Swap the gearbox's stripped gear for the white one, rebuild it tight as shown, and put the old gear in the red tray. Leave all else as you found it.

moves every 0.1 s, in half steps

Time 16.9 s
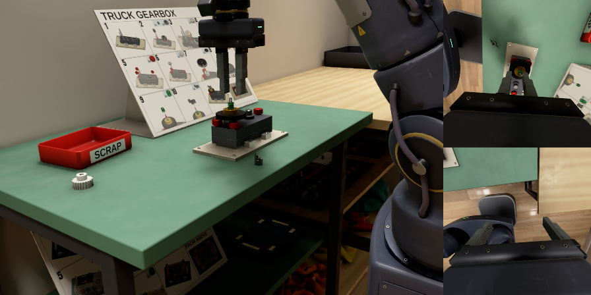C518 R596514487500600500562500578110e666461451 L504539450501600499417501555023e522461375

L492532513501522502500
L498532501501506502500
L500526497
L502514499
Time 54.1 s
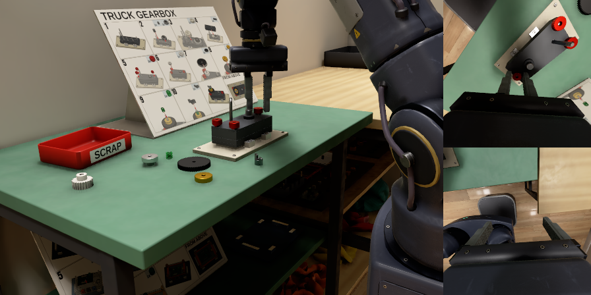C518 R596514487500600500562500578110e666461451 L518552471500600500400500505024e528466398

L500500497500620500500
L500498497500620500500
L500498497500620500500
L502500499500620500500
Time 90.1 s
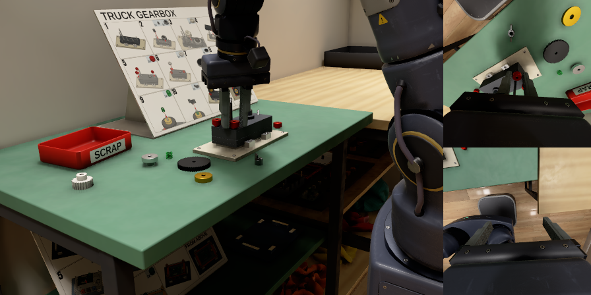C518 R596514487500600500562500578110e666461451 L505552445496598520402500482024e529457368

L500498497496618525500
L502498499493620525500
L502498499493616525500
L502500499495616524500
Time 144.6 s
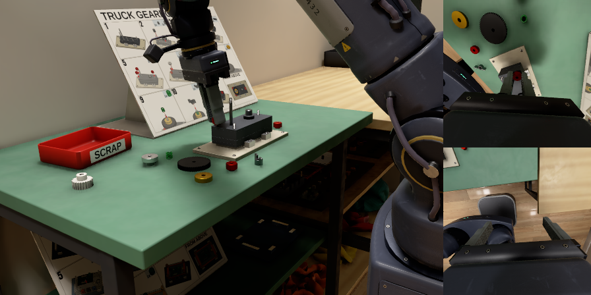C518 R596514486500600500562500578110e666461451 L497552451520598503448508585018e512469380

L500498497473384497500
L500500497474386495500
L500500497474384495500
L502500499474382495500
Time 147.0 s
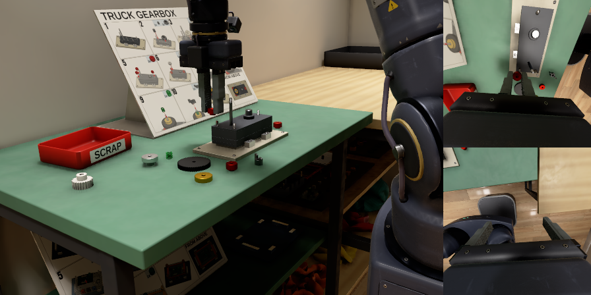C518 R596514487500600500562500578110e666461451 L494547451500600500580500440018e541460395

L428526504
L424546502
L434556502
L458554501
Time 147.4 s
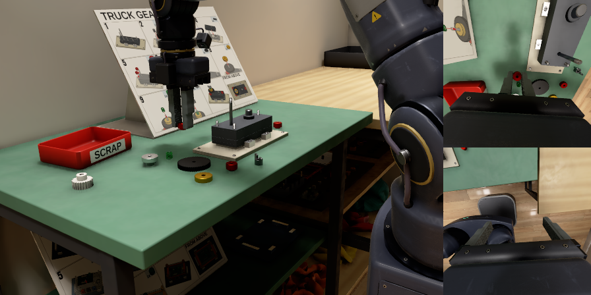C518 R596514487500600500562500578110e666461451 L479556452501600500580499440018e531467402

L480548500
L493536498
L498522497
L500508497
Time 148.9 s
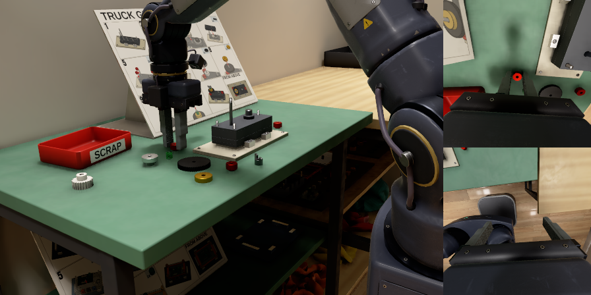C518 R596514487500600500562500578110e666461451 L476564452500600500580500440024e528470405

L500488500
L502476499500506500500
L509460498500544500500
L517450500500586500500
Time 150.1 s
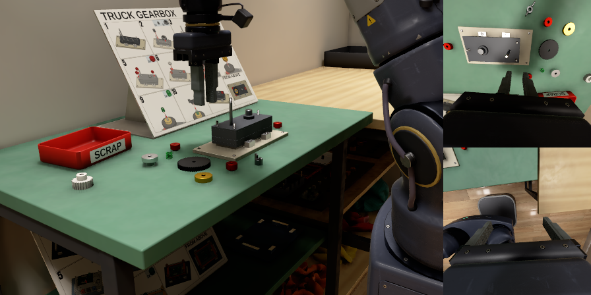C518 R596514487500600500562500578110e666461451 L493543454500600500429500430024e529461388

L556492505500610500500
L555506504500610500500
L544524502500608500500
L532538503500610500500
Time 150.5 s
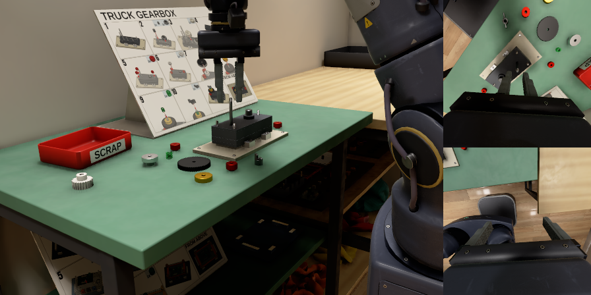C518 R596514487500600500562500578110e666461451 L504544455500600500400500504024e528461385

L520546500500600500500
L512542499500586500500
L503524498500550500500
L502508499500518500500
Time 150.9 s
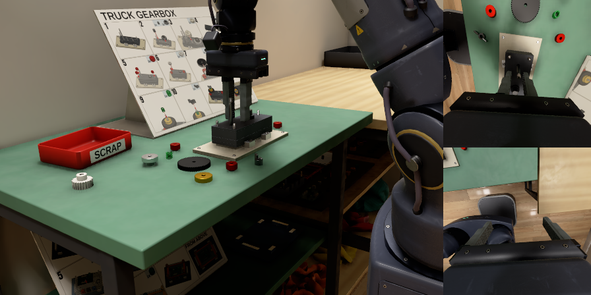C518 R596514487500600500562500578110e666461451 L506552455499600500419500559024e524463385

hold
hold
L500498497502500499540
L500498497502500499540
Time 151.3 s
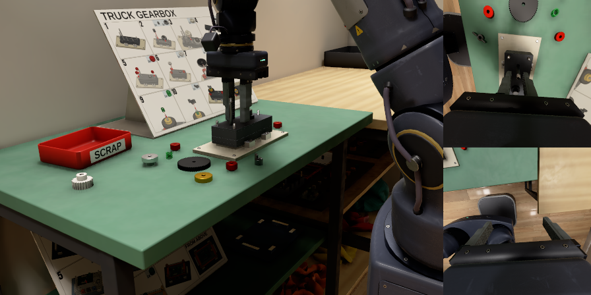C518 R596514487500600500562500578110e666461451 L507553455500600500420500560024e523463385

L500498497500500500540
L502498499500500500540
L502498499500500500533
hold
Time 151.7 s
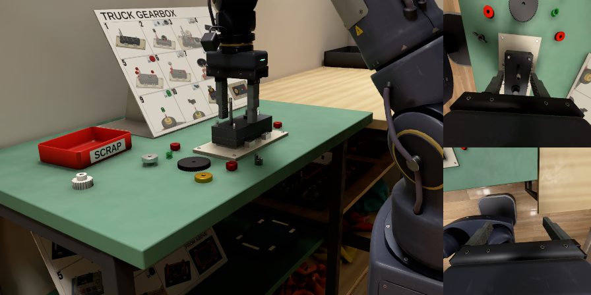C518 R596514487500600500562500578110e666461451 L507552455500600500420500560064e523463385

hold
L499500498
L499502498
L500512497
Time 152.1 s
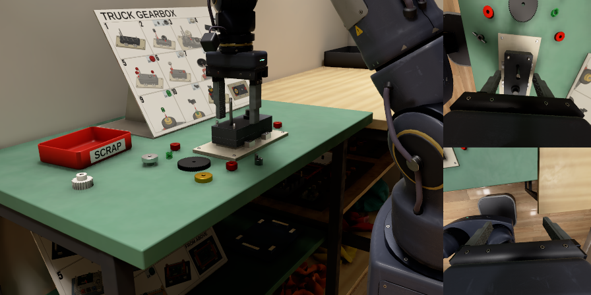C518 R596514487500600500562500578110e666461451 L506553455500600500420500560068e523463385

L500520497
L500522497
L502516499
L502508499
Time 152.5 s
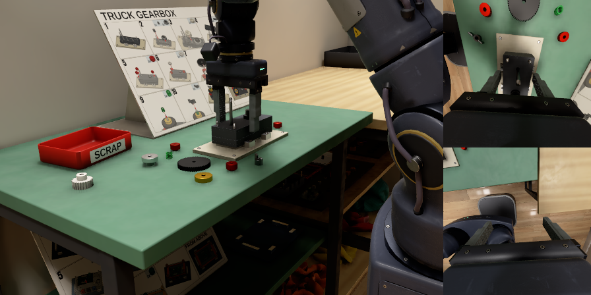C518 R596514487500600500562500578110e666461451 L507557455500600500420500560068e522464387

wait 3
L500500497500500500478
hold
hold
L502498499
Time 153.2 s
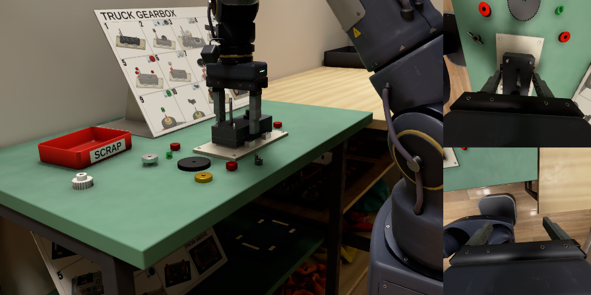C518 R596514487500600500562500578110e666461451 L506557455500600500420500560064e522464387

hold
hold
hold
hold
L500484497
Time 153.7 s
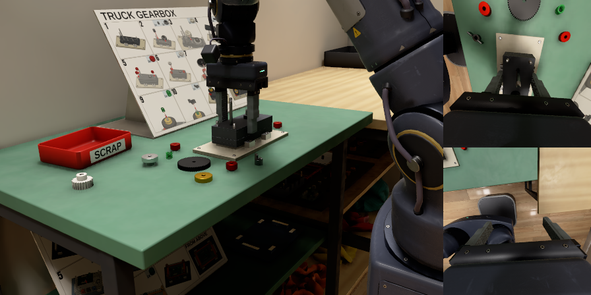C518 R596514487500600500562500578110e666461451 L507557455500600500420500560057e522464387

L500460497
L502438499
L502426499
L502426499
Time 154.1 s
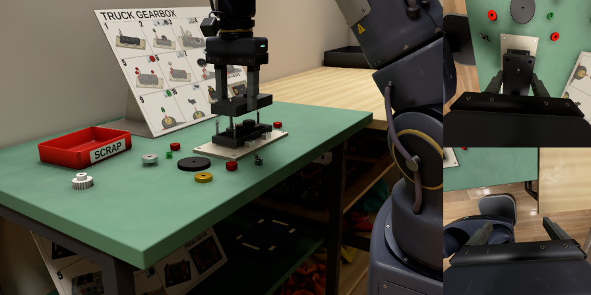C518 R596514487500600500562500578110e666461451 L507546455500600500420500560057e524462383

L500438497
L499458498
L500478500
L502494499
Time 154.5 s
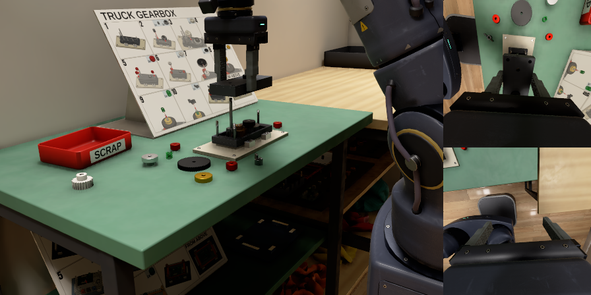C518 R596514487500600500562500578110e666461451 L506537455500600500420500560057e526461382

hold
hold
L484496509
L467496522
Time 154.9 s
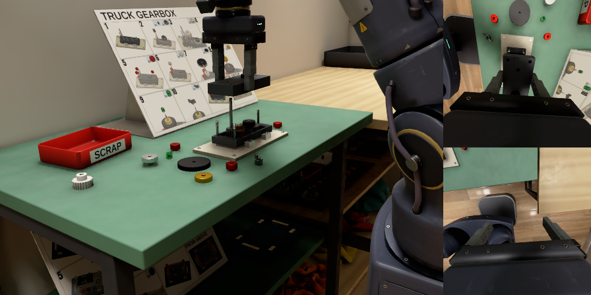C518 R596514487500600500562500578110e666461451 L504537457500600500420500560057e525461382

L449512535
L439530545
L435548546
L439560543
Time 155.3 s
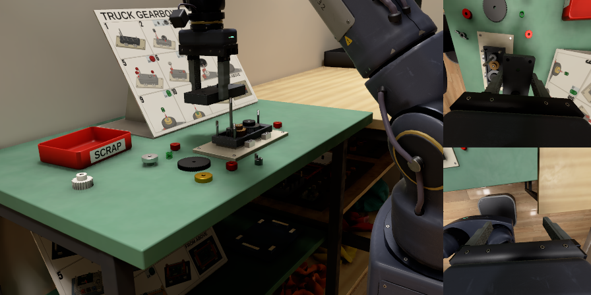C518 R596514487500600500562500578110e666461451 L492545466500600499420501560057e519469393

L452570533
L463576525
L478572514
L490558507
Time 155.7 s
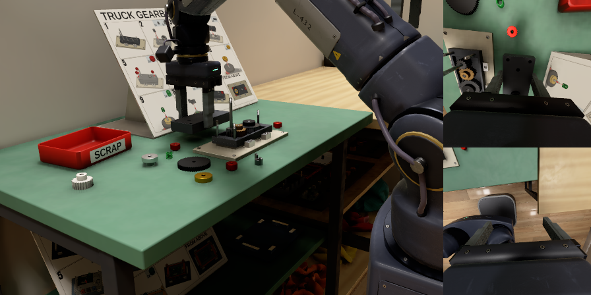C518 R596514487500600500562500578110e666461451 L485560471500600499420500560057e514478402

L498538501
L500522497
hold
L502502499
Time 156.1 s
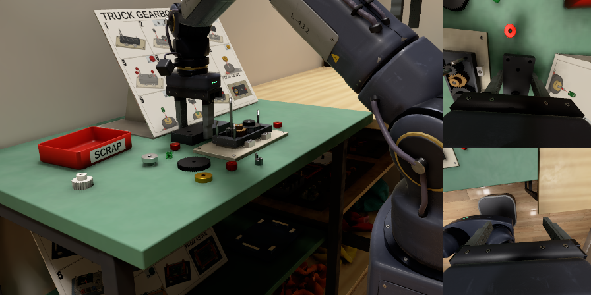C518 R596514487500600500562500578110e666461451 L485564471500600500420500560057e513480403

hold
L502498499
L502498499500500500511
hold
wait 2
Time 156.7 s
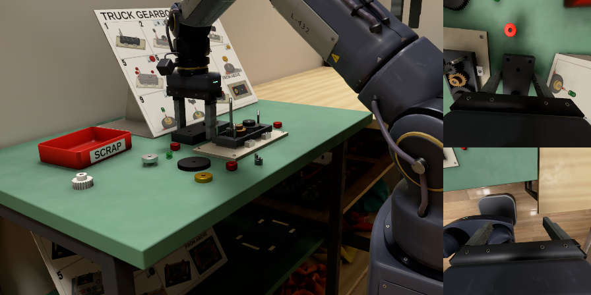C518 R596514487500600500562500578110e666461451 L485564472500600500420500560068e513480403

L500496497
L500480497
L502462496
L514452489
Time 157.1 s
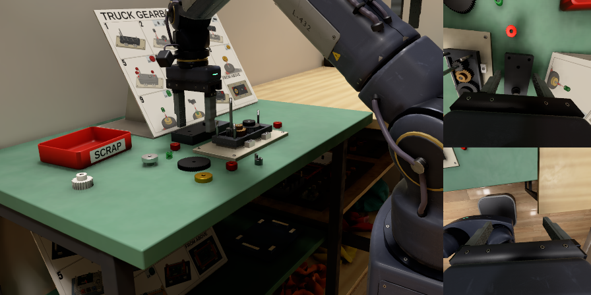C518 R596514487500600500562500578110e666461451 L485559471500600500420500560068e513478402

L529452479
L549458466
L565468454e535448454
L575480447
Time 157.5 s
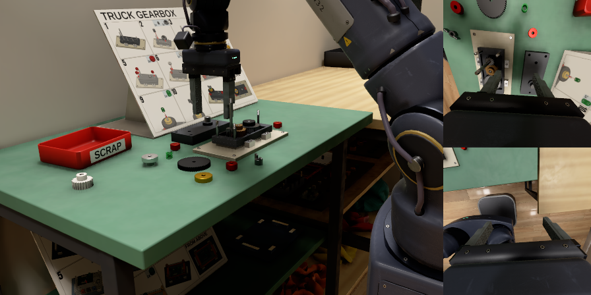C518 R596514487500600500562500578110e666461451 L497552464500600500420500560068e519469394

L571492448
L555508459
L539518471
L519524486
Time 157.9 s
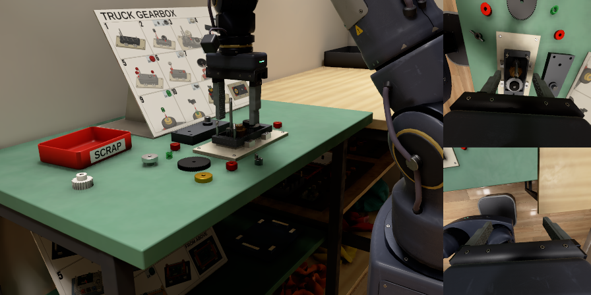C518 R596514487500600500562500578110e666461451 L507554456500600500420500560068e524463387

L505524494
L500516497
hold
hold
hold
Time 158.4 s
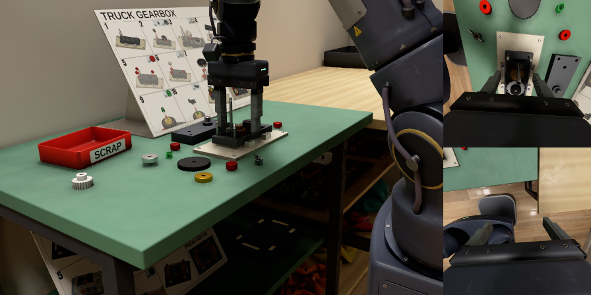C518 R596514487500600500562500578110e666461451 L507557456500600500420500560068e523464387

L502498499500500500460
L502498499500500500460
L500498497500500500460
L499498498500500500460
L499500498500500500460
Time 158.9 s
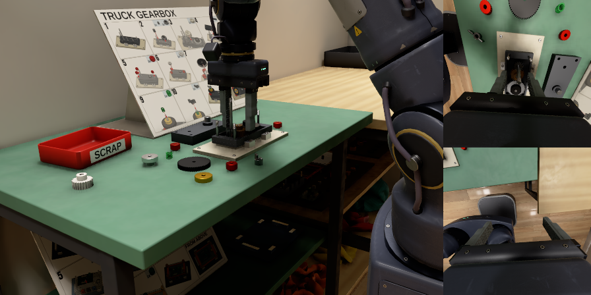C518 R596514487500600500562500578110e666461451 L507557456500600500420500560037e523464387

L502500499500500500473
hold
hold
hold
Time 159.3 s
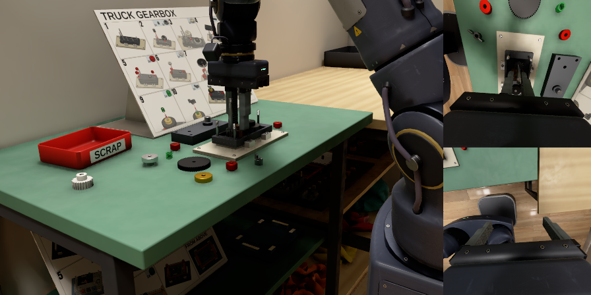C518 R596514487500600500562500578110e666461451 L507557456500600499420500560015e523464388

hold
L500494497
L500472497
L499450498
L500436497
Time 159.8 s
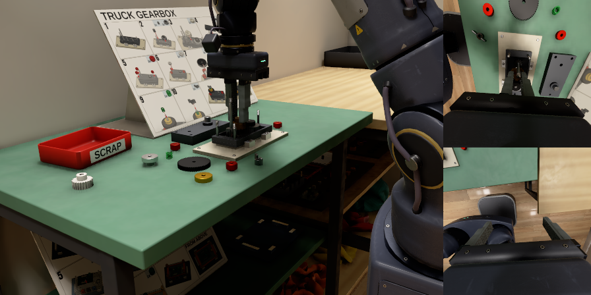C518 R596514487500600500562500578110e666461451 L507551456500600500420500560015e524463386

L502432499
L502432499
L499436498
L481450494500500500492
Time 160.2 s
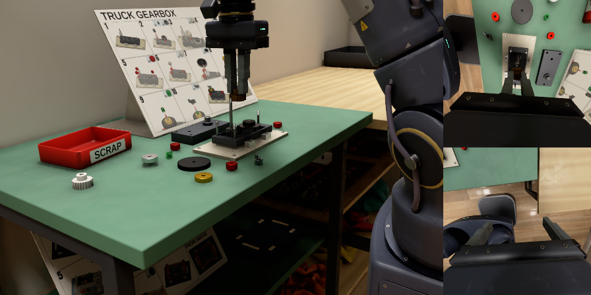C518 R596514487500600500562500578110e666461451 L507538456500600500420500560015e526460382

L458466491
L430482487
L411494484
L400504482
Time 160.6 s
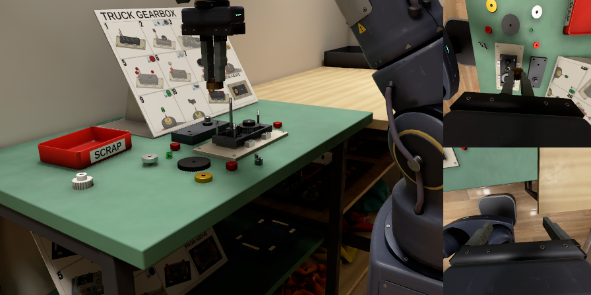C518 R596514487500600500562500578110e666461451 L494533454500600500420501560015e523462382

L397508482
L400512482
L404514482
L401518481
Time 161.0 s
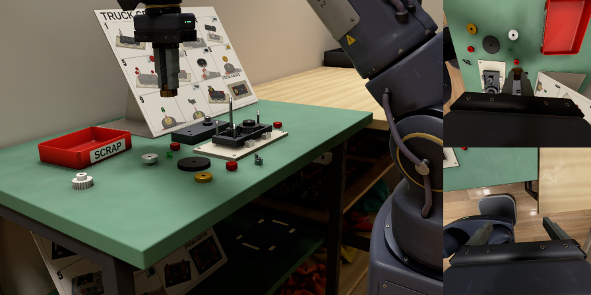C518 R596514487500600500562500578110e666461451 L475535451500600499420501560015e514469385

L401522481
L402526483
L406530485
L412536486
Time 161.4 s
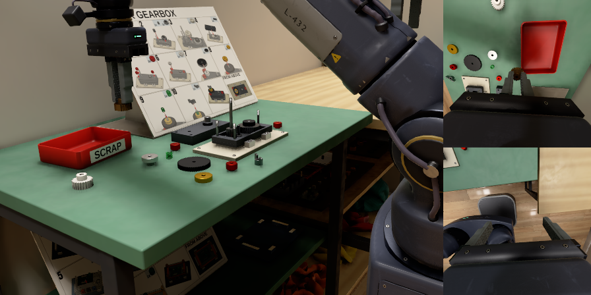C518 R596514487500600500562500578110e666461451 L451541447500600500420501560015e505480390

L419542485
L442542489
L468536494
L488520497
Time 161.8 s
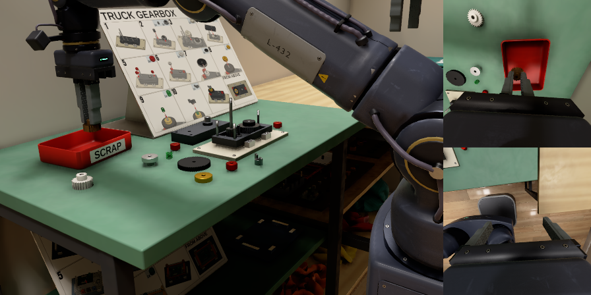C518 R596514487500600500562500578110e666461451 L438550445500600500420501560015e498491394

hold
hold
hold
hold
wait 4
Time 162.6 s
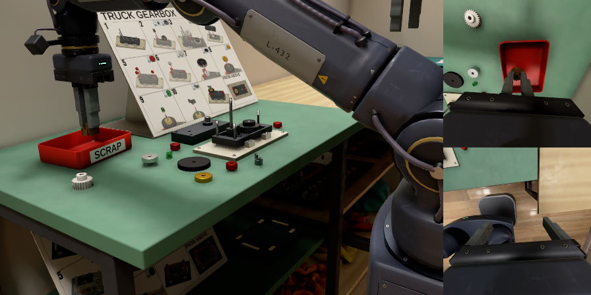C518 R596514487500600500562500578110e666461451 L438551445500600500420500560015e497491394

L502516499
L500536497
L500544497
L500538497
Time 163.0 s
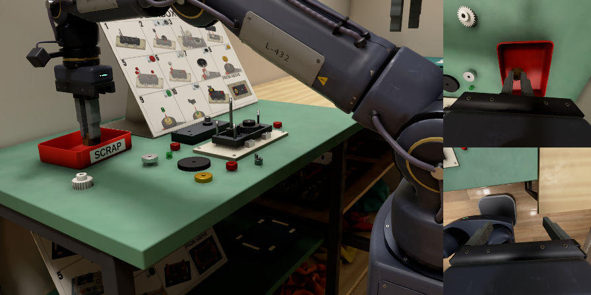C518 R596514487500600500562500578110e666461451 L438557445500600500420500560015e497492394

L502526496
L502518496
hold
hold
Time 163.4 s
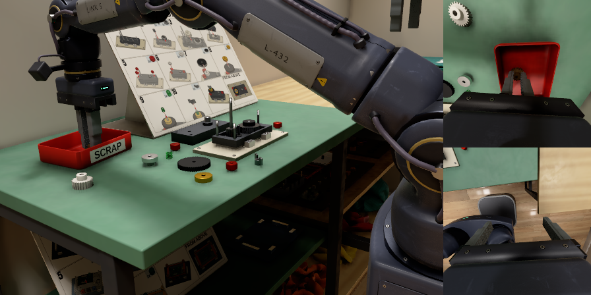C518 R596514487500600500562500578110e666461451 L438561445500600500420500560015e496492393

hold
L502498499500500500514
hold
hold
hold
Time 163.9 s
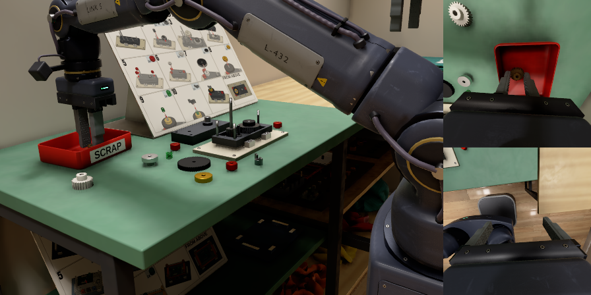C518 R596514487500600500562500578110e666461451 L438561445500600500420500560029e496492393

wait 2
L502484499
L502458499
L501442492
L505448474
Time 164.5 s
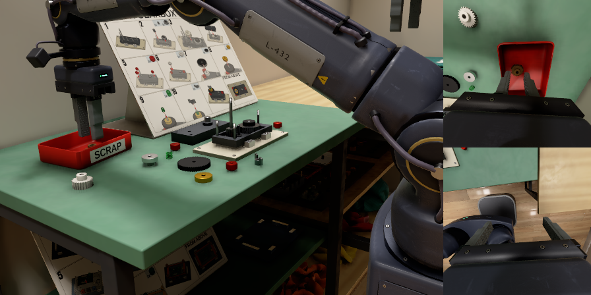C518 R596514487500600500562500578110e666461451 L438554445500600500420500560029e497491393

L506458448
L510472426
L510482410
L513490403
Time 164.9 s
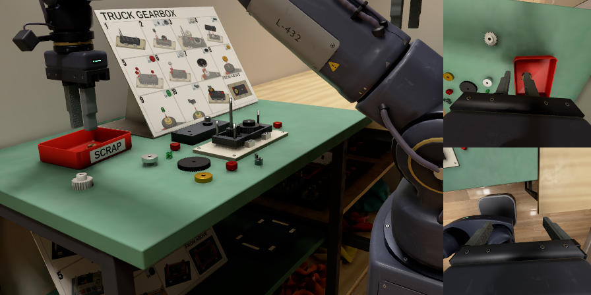C518 R596514486500600500562500578110e666461451 L439548431500600500420500560029e500480381

L512498406
L514504408
L511510424
L509514446
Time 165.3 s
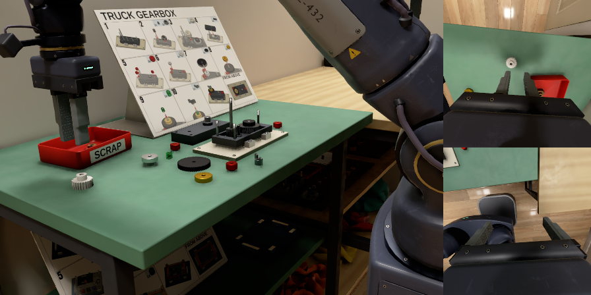C518 R596514486500600500562500578110e666461451 L442549412500600500420500560029e504473368

L506514468
hold
hold
hold
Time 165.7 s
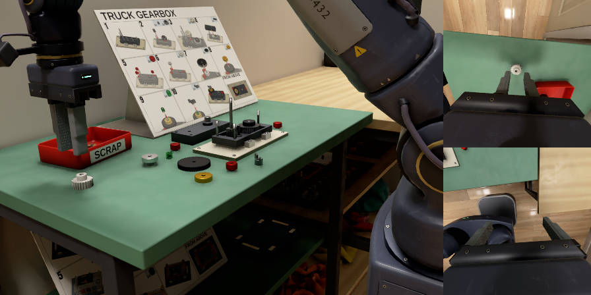C518 R596514486500600500562500578110e666461451 L442551408500600500420500560029e505472366

L503516500
L506534501
L507544502
L508540504
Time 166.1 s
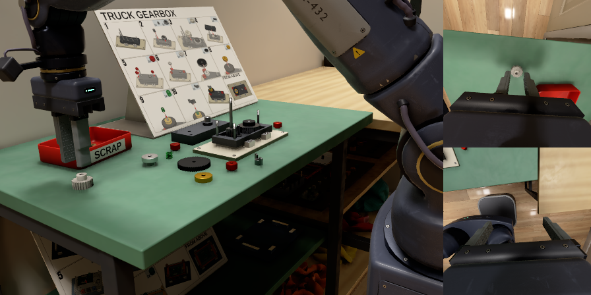C518 R596514486500600500562500578110e666461451 L443557409500600500420500560029e504473366

L507532502
L506522501
L503510500
hold
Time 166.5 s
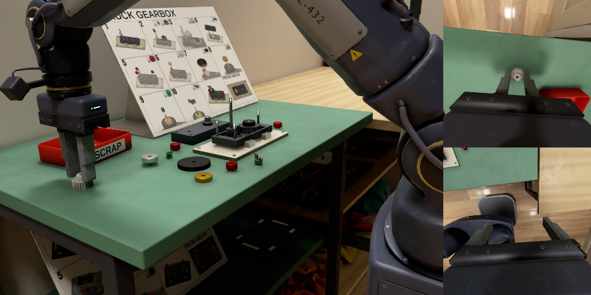C518 R596514486500600500562500578110e666461451 L444562409500600500420500560029e503474367

hold
L502498499501500502480
hold
hold
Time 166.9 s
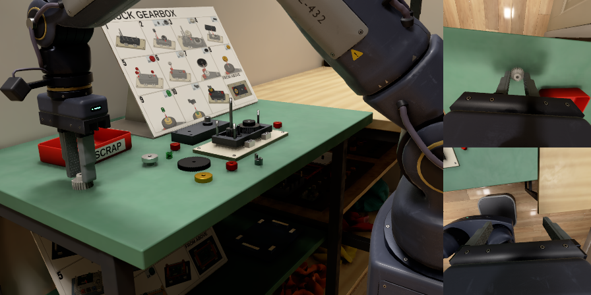C518 R596514486500600500562500578110e666461451 L444562409499600500420500560024e503474367

hold
hold
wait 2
L502492499
L504480502
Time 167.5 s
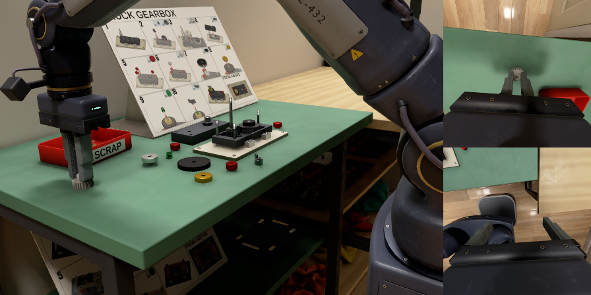C518 R596514486500600500562500578110e666461451 L444562409499600500420500560015e503474367

L517452512
L535430524
L556426538
L573436551
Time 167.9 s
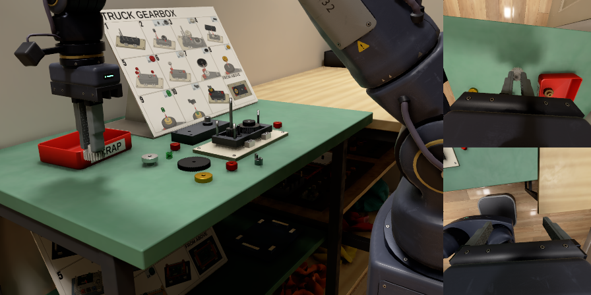C518 R596514486500600500562500578110e666461451 L450550414499600500420499560015e509468366

L580448558
L584454562
L586460563500500497500
L588464564
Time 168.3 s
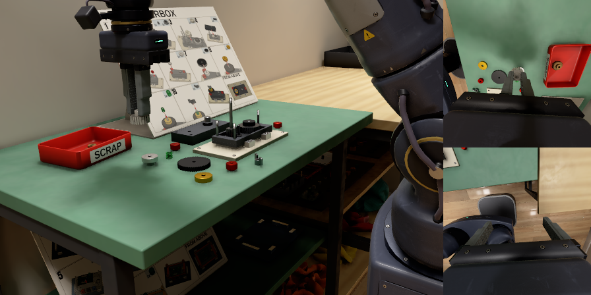C518 R596514487500600500562500578110e666461451 L468540427499600500420500560015e516463368

L588472564
L590474565
L590478565
L589482563
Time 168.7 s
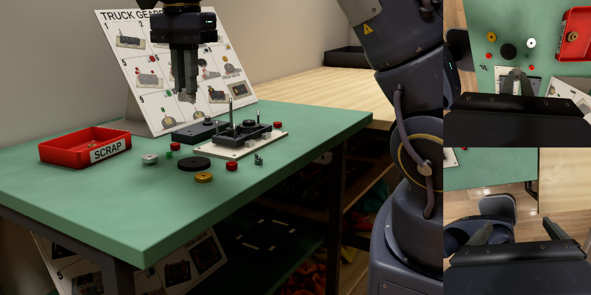C518 R596514487500600500562500578110e666461451 L486534441500600500420500560015e521461372

L589488566
L586494563
L571504552
L552518536
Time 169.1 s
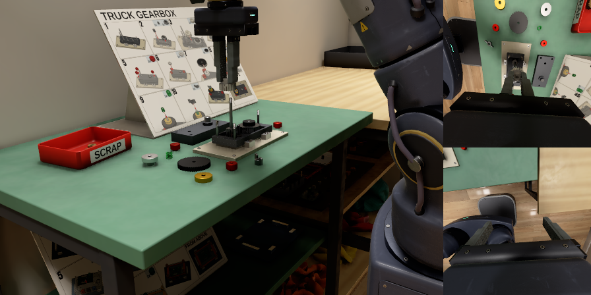C518 R596514487500600500562500578110e666461451 L504534454500600500420500560015e525460379

L528536517
L510548503
L500554497
L500552497
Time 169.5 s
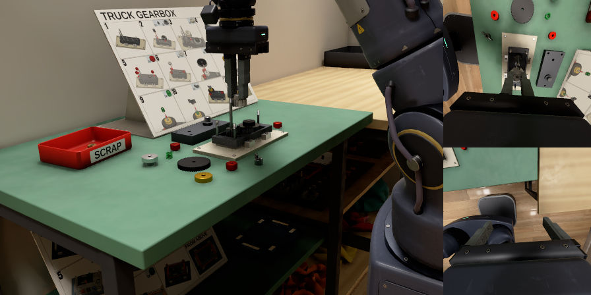C518 R596514487500600500562500578110e666461451 L507543456500600500420500560015e524462383

L500544497
L500532497
L500516497
hold
